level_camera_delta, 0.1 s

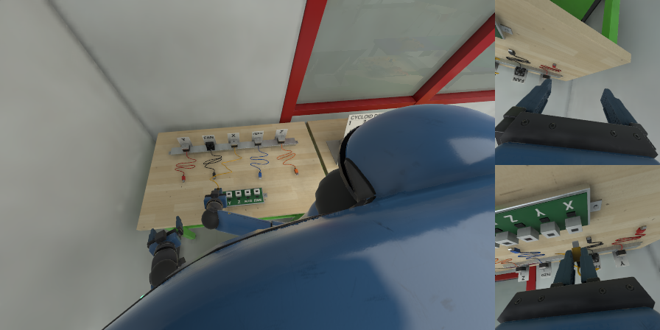R -146 774 308, -6 67 74, -100 0 -9, 16. L -339 724 134, -40 58 72, -88 0 -48, 94. Base. Camera 867, 0 86 51, 100 0 0

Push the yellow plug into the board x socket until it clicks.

R498513494516498501484 L500500500 B500500500
